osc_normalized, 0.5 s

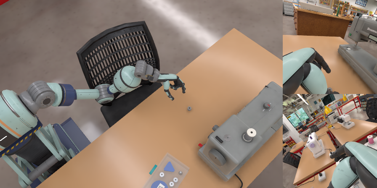R 333 -41 522, 40 78 -48, 87 -48 -7, 96, tips 15 -12 123, 21 106 124, 4 106 125, -13 107 122. L 422 722 149, 71 -10 -70, -16 -99 -2, 32, tips 15 -14 124, 15 -79 125, 6 -44 74, -10 -40 67. Camera 818 272 1265, -41 25 -88, 65 76 -8

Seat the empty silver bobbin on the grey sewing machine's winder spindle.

[0.000, 0.000, 0.000, 0.000, 0.000, 0.000, -1.00, 0.000, 0.000, 0.000, 0.000, 0.000, 0.000, 0.000, 0.000, 0.000, 0.000, 0.000, 0.000, 0.091, 0.107, -0.479, -0.026, 0.032, 0.017, 0.32, 0.000, 0.000, 0.000, 0.000, 0.000, 0.000, 0.000, 0.000, 0.000, 0.000, 0.000, 0.000]
